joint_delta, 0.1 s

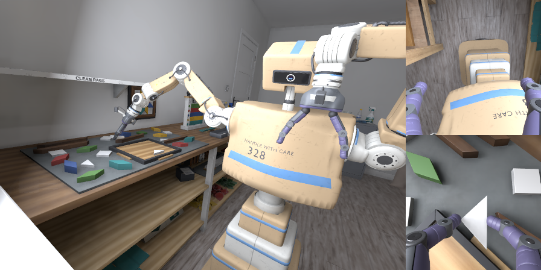R joints 17 133 -72 91 -8 19 -128, 197 -797 846, 33 -38 -86, -75 -66 1, 34, tips 0 -25 146, 0 26 146. L joints 162 13 -91 109 -74 65 -74, 227 97 1032, 0 0 -100, -1 -100 0, 126, tips 0 75 146, 0 -74 147. Torso joints 318. Base. Camera 779 103 1145, -83 -51 -24, -54 83 11

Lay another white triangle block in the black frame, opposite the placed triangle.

R570528377521617590312485t500504499i500493499 L500499499499500499499500 B500500500
